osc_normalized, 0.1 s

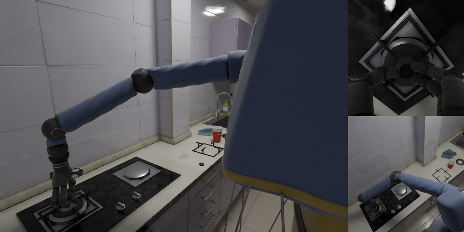R 843 215 51, 0 -1 -100, -54 84 0, 23, tips 0 -24 158, 15 21 160, -15 22 160. Base. Camera 72 656 637, 43 -87 -25, -90 -44 -1

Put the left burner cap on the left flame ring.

[-0.001, -0.003, -0.035, 0.000, 0.000, 0.000, 0.89, 0.000, 0.000, 0.000, 0.000, 0.000, 0.000, 0.000, 0.000, 0.000, 0.000, 0.000, 0.000]
